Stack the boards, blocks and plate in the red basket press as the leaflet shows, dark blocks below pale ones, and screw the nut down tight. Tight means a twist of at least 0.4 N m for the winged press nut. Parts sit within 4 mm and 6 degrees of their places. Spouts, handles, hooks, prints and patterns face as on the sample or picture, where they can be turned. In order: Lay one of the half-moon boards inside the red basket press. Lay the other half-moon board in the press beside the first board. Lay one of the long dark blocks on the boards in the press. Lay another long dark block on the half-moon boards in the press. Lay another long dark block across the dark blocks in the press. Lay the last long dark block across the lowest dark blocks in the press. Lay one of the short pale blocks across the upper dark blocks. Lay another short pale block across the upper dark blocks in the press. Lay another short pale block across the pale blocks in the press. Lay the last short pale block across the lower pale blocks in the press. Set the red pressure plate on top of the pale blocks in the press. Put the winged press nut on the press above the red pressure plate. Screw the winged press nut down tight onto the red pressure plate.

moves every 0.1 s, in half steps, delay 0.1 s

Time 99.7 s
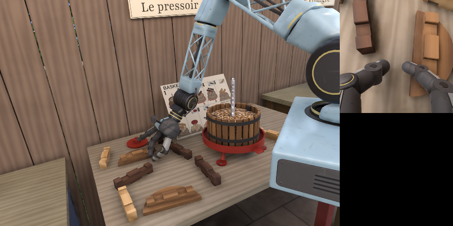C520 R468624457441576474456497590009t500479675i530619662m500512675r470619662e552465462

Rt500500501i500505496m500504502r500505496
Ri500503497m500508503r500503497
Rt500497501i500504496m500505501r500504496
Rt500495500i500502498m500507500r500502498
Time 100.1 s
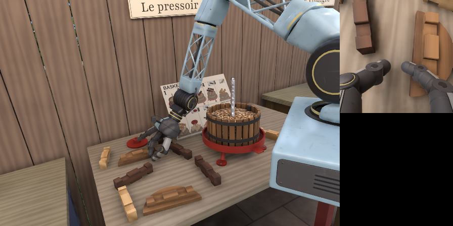C520 R468624457441576474456497590019t500478676i530623659m500520678r470623659e552465462

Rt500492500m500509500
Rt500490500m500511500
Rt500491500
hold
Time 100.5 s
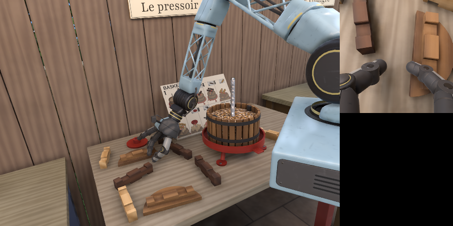C520 R468624457441576474456497590040t500467676i530625657m500530678r470625657e552465462

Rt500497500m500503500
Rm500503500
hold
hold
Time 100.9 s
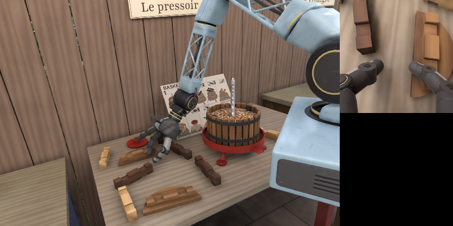C520 R468624457441576474456497590044t500465676i530625657m500533678r470625657e552464462

R500498500
R499488502
R496474504500502500500m500499500
R492464512
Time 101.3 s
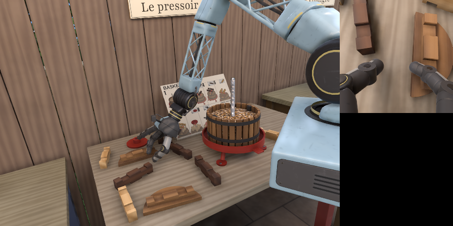C520 R468621457441576474456497590045t500465676i530625657m500533678r470625657e552462461

R488462521500504500500
R482468531500506500500
R478474536500508500500
R477482538500508500500
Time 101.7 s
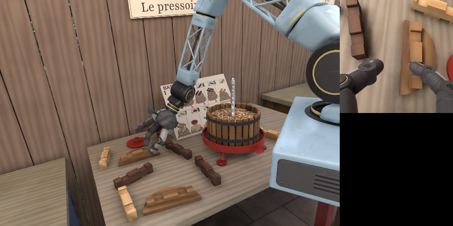C520 R464614463440576477460497592044t500465676i530625657m500532678r470625657e551457457

R477488538502508501500
R480496531500506500500
R487500522500504500500e486504497
R493500510
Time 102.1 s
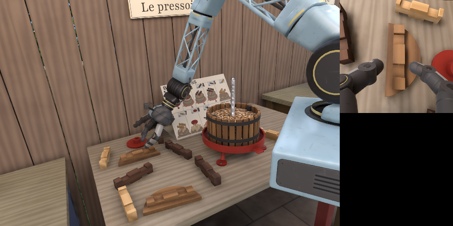C520 R460613470439577479464497593044t500465676i530625657m500532678r470625657e548458456

R498500504
hold
R500500500
R498502499
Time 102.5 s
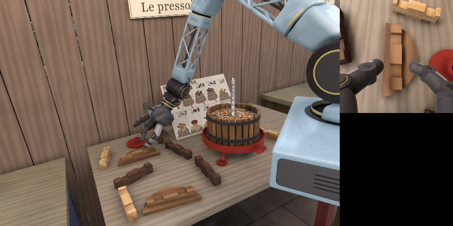C520 R460613470439576479464497593044t500465676i530625657m500532678r470625657e548458456

R490518497500498500500
R481536497500496500500
R480544495
R486540497t500502500m500499500
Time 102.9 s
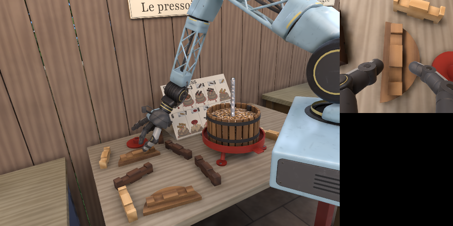C520 R457619469439576478462497593044t500465676i530625657m500532678r470625657e545464459

R495530497t500506500m500495500
R498520499t500509500m500492500
R500508500t500511500m500490500
Rt500505500m500496500
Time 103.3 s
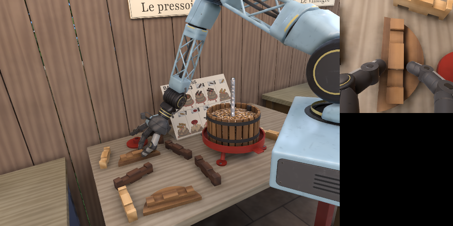C520 R456624469439576478463497593029t500473676i530625657m500525678r470625657e544468461

Rt500500499m500495500
Rt500506498i500499501m500492498r500499501
R500500500t500518493i500494505m500475490r500494505
Rt500529488i500493506m500462480r500493506
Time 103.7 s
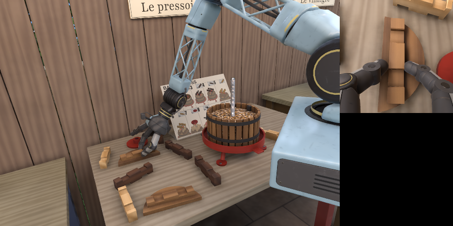C520 R456624469439576478463497593025t500474676i530623658m500522678r470623658e545468461

Rt500531485i500492506m500458477r500492506
Rt500532485i500492506m500460479r500492506
Ri500492506m500462480r500492506
R500496500i500492505m500462481r500492505
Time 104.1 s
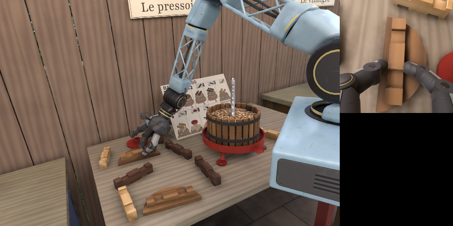C520 R456624469439576478463497593023t500474676i530613666m500520676r470613666e544468461

R500488500i500492505r500492505e497488496
R500478500i500492505r500492505e496478498
R500470500i500492505r500492505e498470499
R500464500i500492504r500492504e500464500
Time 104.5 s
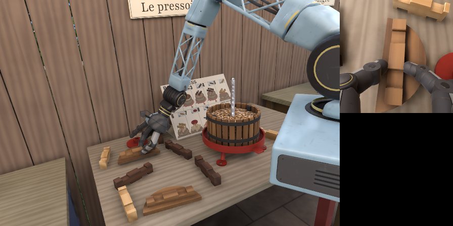C520 R456620469439576478463497593023t500474676i530603672m500520676r470603672e544464461

R500458500e501458498
R500450500i500495502r500495502e502452496
R502450501e502450496
R500452500e501452498
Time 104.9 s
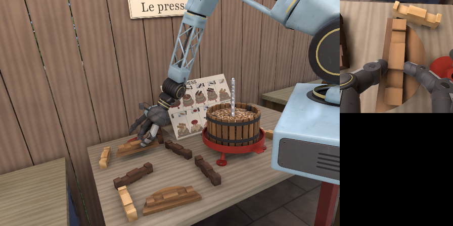C520 R456609469439577479463496593023t500474676i530596675m500520676r470596675e544454460

R501458498500498500500e502458501
R501460498e502460501
R500458500e500458500
R500456500e500456500
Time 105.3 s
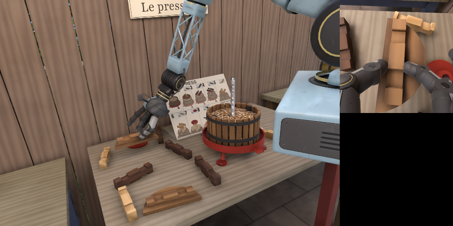C520 R456601469440577478462496592023t500474676i530596676m500520676r470596676e544445460

R500454500e500456500
R500458500e502458501
R500460500e502460501
R500462500t500533485i500498501m500463482r500499501e502462501
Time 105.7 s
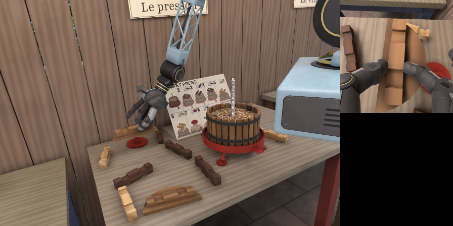C520 R456591469440577478462496592023t500474676i530596676m500520676r470596676e544436460

R500460500e500460500
R500456500e500456500
R500454500e501454498
R500460500e502460501
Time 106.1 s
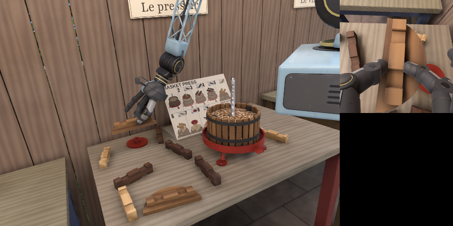C520 R456583469440577478462496592023t500474676i530594676m500520676r470595676e544427460

R501464498e501462503
R500460500e502458501
R502458501e502458501
R502456501e500456500
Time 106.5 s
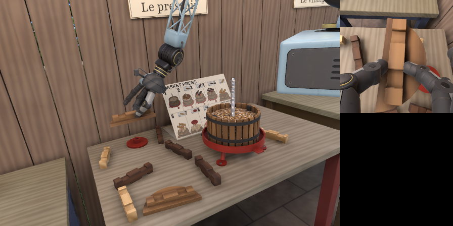C520 R456574469440577478462496592023t500474676i530594676m500520676r470595676e544418460

R500454500e501454498
R500458500e500458500
R501458498e502458501
R500458500e502458501
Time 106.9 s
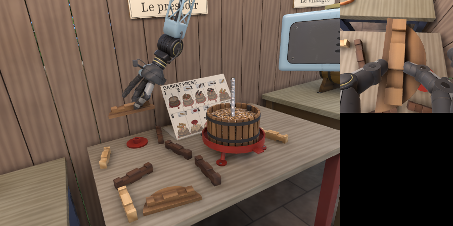C520 R456565469440577478462496592023t500474676i530594676m500520676r470595676e544409460

R500458500e500458500
R500456500e500456500
R500454500e502454501
R500454500e502454501
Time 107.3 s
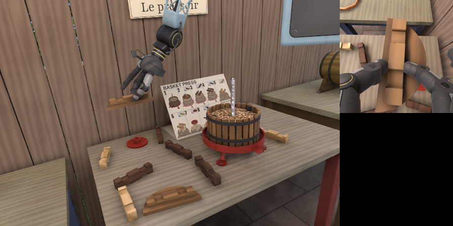C520 R456555469440577478462496592023t500474676i530594676m500520676r470595676e544400460

R500460500t500533484m500464483e501458503
R500466500e500464504
R500474500e500472504
R502480501e501480503
